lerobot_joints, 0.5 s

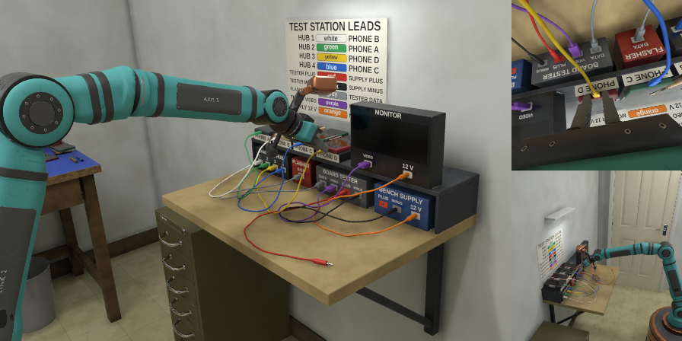R joints -1 17 88 -9 24 11, 998 6 148, 77 -5 -63, 6 100 0, 20. Camera 67 -878 535, 59 74 -33, 77 -64 -7
{"j1.pos": -1.2, "j2.pos": 17.3, "j3.pos": 87.9, "j4.pos": -8.8, "j5.pos": 24.2, "j6.pos": 11.1, "grip.pos": 18}

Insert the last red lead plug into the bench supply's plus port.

{"j1.pos": -1.8, "j2.pos": 8.3, "j3.pos": 97.4, "j4.pos": -11.1, "j5.pos": 23.8, "j6.pos": 13.9, "grip.pos": 18}
